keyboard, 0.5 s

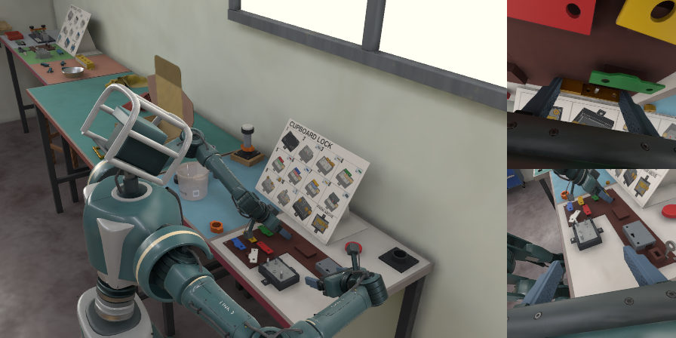R 209 868 1008, -37 50 78, 90 0 43, 89. L 113 1002 1406, 54 76 37, -56 0 83, 82. Base. Camera 1024, 1 48 88, 100 -2 0

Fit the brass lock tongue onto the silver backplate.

L> d3 r19 s2 k1 q2 j2 x3
